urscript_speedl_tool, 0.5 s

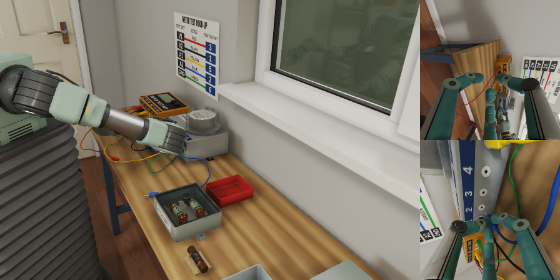R -213 587 1204, 62 51 60, -65 76 3, 4, tips 0 -6 143, 12 3 145, -11 4 145. L -654 517 1485, 82 42 40, 14 -82 56, 28, tips 0 22 146, 19 -11 146, -19 -11 147. Base. Camera 1397, 0 45 89, 100 0 0

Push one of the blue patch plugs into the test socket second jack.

speedl(in_tool([0.002, -0.003, 0.000, 0.00, 0.00, 0.00]), a=5) # right
rq_move(251) # right
set_thumb([0.000, 0.000, 0.000]) # right
set_index([0.000, 0.000, 0.000]) # right
set_middle([0.000, 0.000, 0.000]) # right
speedl(in_tool([0.000, 0.000, 0.000, 0.00, 0.00, 0.00]), a=5) # left
rq_move(205) # left
set_thumb([0.000, 0.000, 0.000]) # left
set_index([0.000, 0.000, 0.000]) # left
set_middle([0.000, 0.000, 0.000]) # left
set_base([0.000, 0.000, 0.000])
